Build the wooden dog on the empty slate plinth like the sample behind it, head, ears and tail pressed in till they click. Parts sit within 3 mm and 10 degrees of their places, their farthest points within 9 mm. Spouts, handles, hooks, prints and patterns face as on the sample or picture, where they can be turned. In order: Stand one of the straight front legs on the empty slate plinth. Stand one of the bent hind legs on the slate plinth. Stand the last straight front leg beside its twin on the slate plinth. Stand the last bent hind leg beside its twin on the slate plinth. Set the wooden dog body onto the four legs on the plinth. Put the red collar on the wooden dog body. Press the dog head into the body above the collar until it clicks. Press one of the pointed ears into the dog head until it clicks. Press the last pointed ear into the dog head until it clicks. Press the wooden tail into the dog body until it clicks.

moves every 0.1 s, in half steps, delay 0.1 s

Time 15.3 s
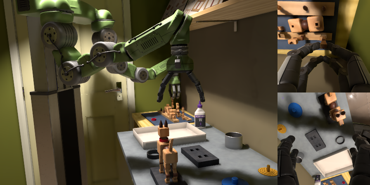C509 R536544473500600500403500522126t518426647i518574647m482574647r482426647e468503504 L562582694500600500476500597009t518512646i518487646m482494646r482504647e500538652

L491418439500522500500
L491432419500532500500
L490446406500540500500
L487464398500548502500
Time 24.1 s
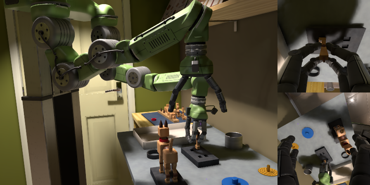C509 R541544434500600500403500523126t518426647i518574647m482574647r482426647e474503466 L554595504487599496522499402004t518510645i518489645m482494646r482504647e500532553

L498506502
L498508502
L500508502
L500510502
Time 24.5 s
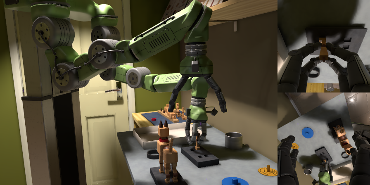C509 R541544434500600500403500523126t518426647i518574647m482574647r482426647e474503466 L554597504487599496522499402004t518510645i518489645m482494646r482504647e500532553

L500508502
L498504502
hold
hold
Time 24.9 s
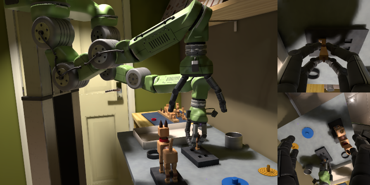C509 R541544434500600500403500523126t518426647i518574647m482574647r482426647e474503466 L554598504487599496522499402004t518509645i518489645m482494646r482504647e500533553

hold
Lt500495498i500507497m500511495r500489495
L500498502t500501500i500501500m500501500r500499500
Li500499500m500499500r500501500
Lt500501500i500499500m500499500r500501500
Lt500502500i500498500m500498499r500502499
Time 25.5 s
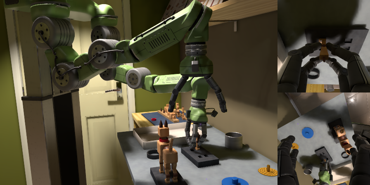C509 R541544434500600500403500523126t518426647i518574647m482574647r482426647e474503466 L554598504487599496522499402007t518511645i518488645m482492647r482506647e500533553

L498498502t500503500i500497500m500498499r500502499
L498490502t500510501i500490501m500488500r500512500
L498482502t500515501i500485501m500483500r500519500
L498474502t500518501i500481501m500480500r500522500
